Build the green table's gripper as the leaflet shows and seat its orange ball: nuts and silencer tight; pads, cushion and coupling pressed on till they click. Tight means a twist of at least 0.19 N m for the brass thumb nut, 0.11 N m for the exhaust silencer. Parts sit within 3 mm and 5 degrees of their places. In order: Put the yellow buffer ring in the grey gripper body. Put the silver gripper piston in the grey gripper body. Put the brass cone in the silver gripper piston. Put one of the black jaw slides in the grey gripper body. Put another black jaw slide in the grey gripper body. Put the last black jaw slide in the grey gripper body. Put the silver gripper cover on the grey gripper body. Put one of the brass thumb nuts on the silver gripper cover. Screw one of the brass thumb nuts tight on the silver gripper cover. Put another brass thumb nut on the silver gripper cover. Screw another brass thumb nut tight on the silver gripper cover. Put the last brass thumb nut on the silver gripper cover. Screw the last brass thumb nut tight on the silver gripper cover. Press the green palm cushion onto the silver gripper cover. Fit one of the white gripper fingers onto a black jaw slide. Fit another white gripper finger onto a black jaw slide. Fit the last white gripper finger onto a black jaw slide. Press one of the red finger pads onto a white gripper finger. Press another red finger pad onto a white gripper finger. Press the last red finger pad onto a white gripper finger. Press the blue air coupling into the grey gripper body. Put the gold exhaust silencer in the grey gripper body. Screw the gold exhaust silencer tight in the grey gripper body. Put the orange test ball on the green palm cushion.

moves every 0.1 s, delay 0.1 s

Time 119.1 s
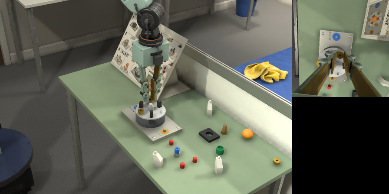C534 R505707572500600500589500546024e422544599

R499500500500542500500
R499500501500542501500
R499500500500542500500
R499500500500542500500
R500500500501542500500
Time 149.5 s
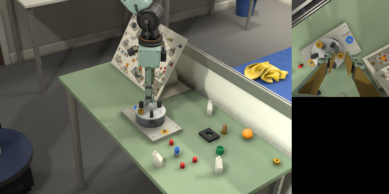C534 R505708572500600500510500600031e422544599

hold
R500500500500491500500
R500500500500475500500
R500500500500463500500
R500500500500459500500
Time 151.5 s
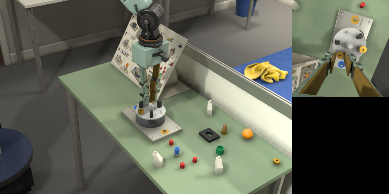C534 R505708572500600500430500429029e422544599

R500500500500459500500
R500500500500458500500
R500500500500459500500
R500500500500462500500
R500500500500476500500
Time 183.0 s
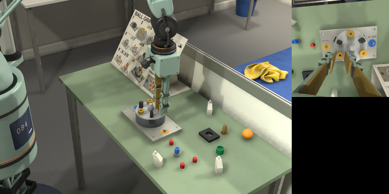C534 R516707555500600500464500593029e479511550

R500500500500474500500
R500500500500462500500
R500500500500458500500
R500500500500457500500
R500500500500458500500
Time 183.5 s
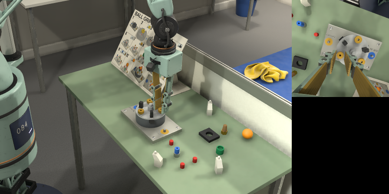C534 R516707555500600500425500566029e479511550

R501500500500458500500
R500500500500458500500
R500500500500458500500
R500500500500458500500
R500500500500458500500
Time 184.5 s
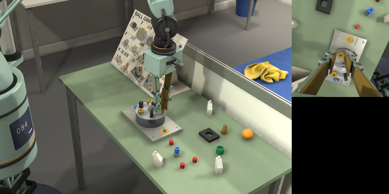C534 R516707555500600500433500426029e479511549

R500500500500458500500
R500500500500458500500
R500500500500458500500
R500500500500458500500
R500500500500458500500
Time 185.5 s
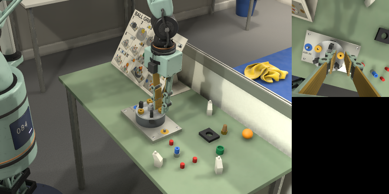C534 R516707555500600500573500432029e479511549

R500500500500458500500
R501500499500458500500
R500500499500458500500
R499500500500458500500
R500500500500458500500
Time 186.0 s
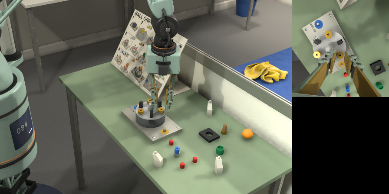C534 R517707555500600500600500503029e479511549

R500500501500458500500
R500500500500458500500
R500500500500458500500
R500500500500458500500
R500500500500458500500
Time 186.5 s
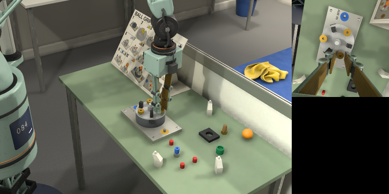C534 R516707555500600500569500572029e479511550

R500500500500458500500
R500500500500461500500
R500500500500475500500
hold
hold
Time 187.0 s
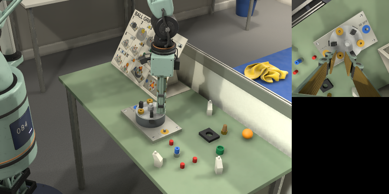C534 R516707555500600500508500600029e479511550

R500500500500501500484
hold
hold
hold
hold
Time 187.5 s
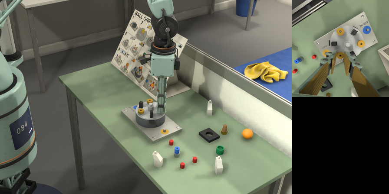C534 R516707555500600500507500600024e479511549

hold
R500500500500517500500
R500500500500534500500
R500500500500542500500
R500500501500542500500
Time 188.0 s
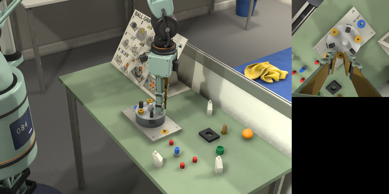C534 R516707555500600500538500592023e479511549

R500500501500542500500
R500500500500542500500
R500500500500542500500
R500500500500542500500
R500500500500542500500
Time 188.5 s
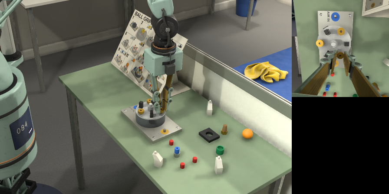C534 R516708555500600500592500539023e479511550

R500500500500542500500
R500500500500542500500
R500500500500542500500
R500500500500542500500
R500500500500542500500
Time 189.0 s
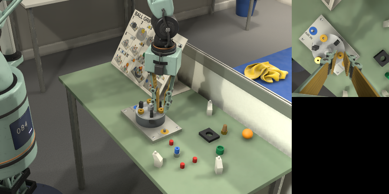C534 R517708555500600500593500463023e479511550

R500500500500543500500
R500500500500542500500
R500500500500542500500
R500500500500542500500
R500500500500542500500
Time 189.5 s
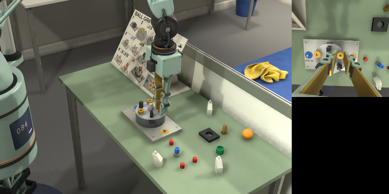C534 R517708555500600500540500408023e479511550

R500500500500542500500
R500500500500542500500
R500500501500542500500
R500500501500542500500
R500500501500542500500
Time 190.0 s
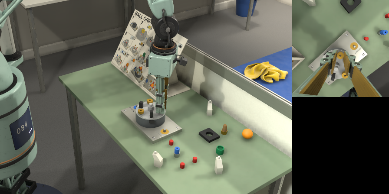C534 R517708555500600500464500407023e479511549

R500500500500543500500
R500500500500542500500
R500500501500542500500
R500500501500542500500
R500500501500542500500
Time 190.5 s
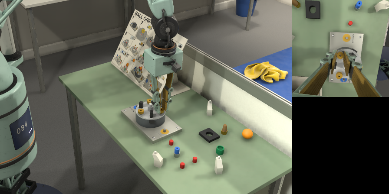C534 R517708555500600500409500459023e479511549

R500500501500542500500
R500500501500542500500
R500500501500542500500
R500500501501542500500
R500500501501542499500
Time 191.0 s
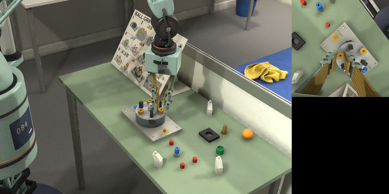C534 R516708555500600499406500535023e479511550

R500500500500542499500
R500500501500542500500
R500500501500542500500
R500500501501533500510
R500500501500516500506
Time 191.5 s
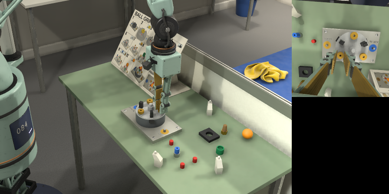C534 R516708555500600500457500590023e479511550

R500500500500504500500
hold
R500500499501490500500
R500500500500473500500
R500500500500462500500
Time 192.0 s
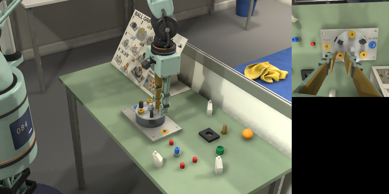C534 R516708555500600500455500589029e479511550

R500500501500458500500
R501500500500457500500
R500500500500457500500
R500500500500458500500
R500500500500458500500
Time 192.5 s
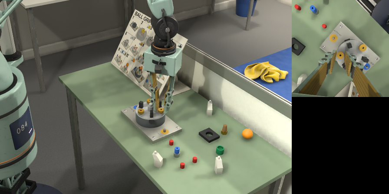C534 R516708555500600500405500532029e479511550

R500500500500458500500
R500500500500458500500
R500500500500458500500
R500500500500458500500
R500500500500458500500
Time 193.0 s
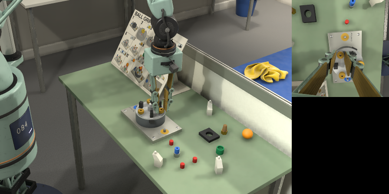C534 R516708555500600500410500456029e479511550

R500500500500458500500
R500500500500458500500
R500500500500458500500
R500500500500458500500
R500500500500458500500
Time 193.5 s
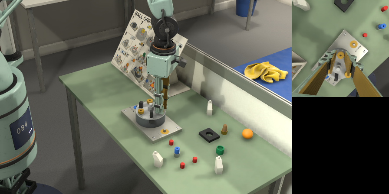C534 R516708555500600500466500406029e479511549

R500500500499458500500
R500500500499458500500
R500500500500458500500
R500500500500458500500
R500500500500458500500
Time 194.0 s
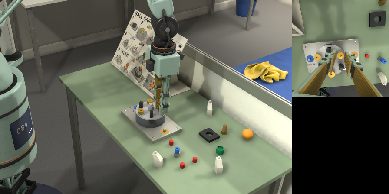C534 R516708555500600500542500409029e479511550

R500500500500458500500
R500500499500458500500
R500500500500458500500
R500500501500458500500
R500500500500458500500
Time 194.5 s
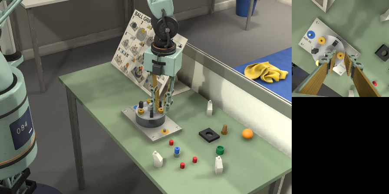C534 R516708555500600500594500465029e479511550

R500500500500458500500
R500500500500458500500
R500500500500458500500
R500500500500458500500
R500500500500458500500
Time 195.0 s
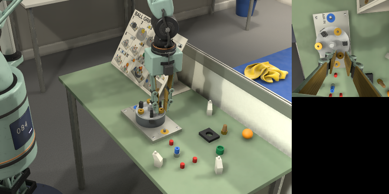C534 R516708555500600500591500541029e479511550

R500500500500458500500
R500500500500458500500
R500500500500459500500
R500500500500458500500
R500500500500461500500
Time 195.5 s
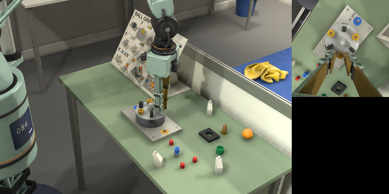C534 R516708555500600500536500593029e479511550

R500500500500475500500
hold
hold
R500500500500501500484
hold
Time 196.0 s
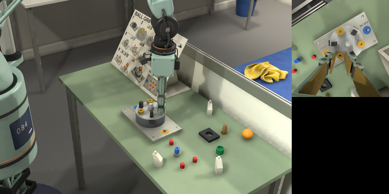C534 R516708555500600500507500600029e479511550

hold
hold
hold
hold
R500499500500517500500
R500500500500534500500
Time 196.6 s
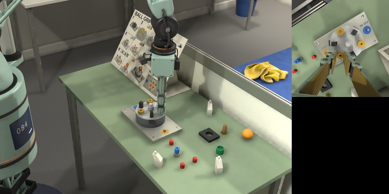C534 R516708555500600500507500600023e479511550

R500500500500542500500
R500499500500542500500
R500499500500542500500
R500499500500542500500
R500499500500542500500
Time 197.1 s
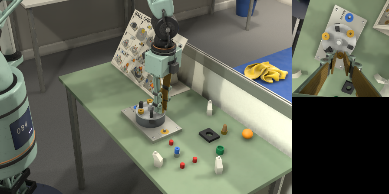C534 R516708555500600500571500571023e479511550

R500499500500542500500
R500499500500542500500
R500499500500542500500
R500499500500542500500
R500499500500542500500
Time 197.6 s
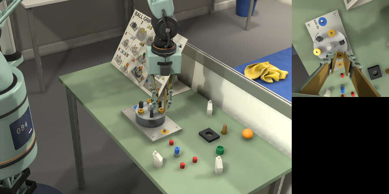C534 R516708555500600500600500501023e479511549

R500499500500542500500
R500500500500543500500
R500500500500542500500
R500499500500542500500
R500499500500542500500
